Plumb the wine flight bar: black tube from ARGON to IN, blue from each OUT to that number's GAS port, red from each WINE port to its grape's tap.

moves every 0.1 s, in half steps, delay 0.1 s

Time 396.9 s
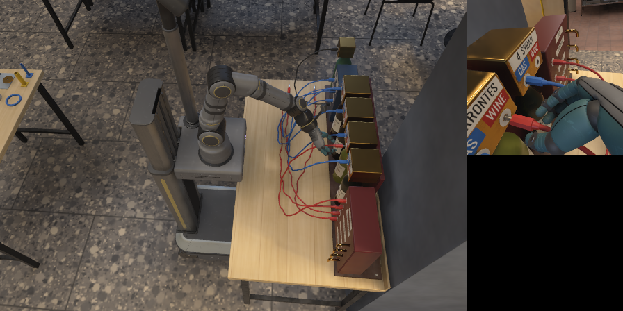C558 R577795436582557506489525404022t512522605i517557605m504556605e477718452

R496502501499506477500
hold
hold
R500500500500500497500
Rt501504500i500497500m500498500
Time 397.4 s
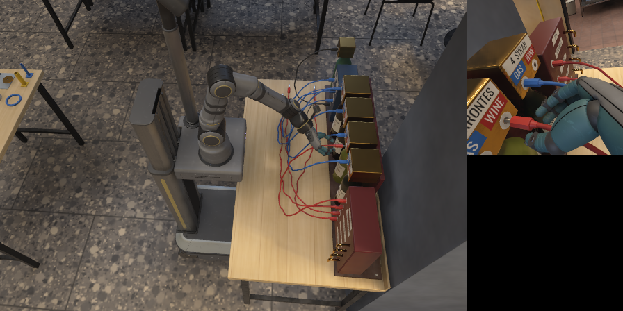C558 R577795436587548503489526404022t512522605i517557605m504556605e478718452

Rt501506500i500495500m500495500
Ri500495500
Rt500505500i500495500m500495500
Rt500505500i500495500m500495500
Rt500505500i500495500m500495500
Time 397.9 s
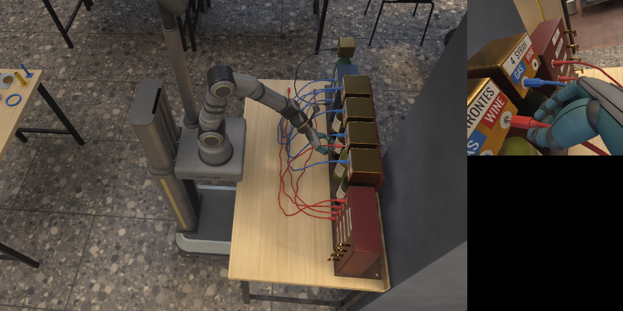C558 R577795436588548504490526404007t513530605i517549606m504549605e478718452

Rt500505500i500494500m500495500
Rt500505500i500499500m500495500
Rt500500499m500495500
R502500499t500500499m500494500
Rm500494499
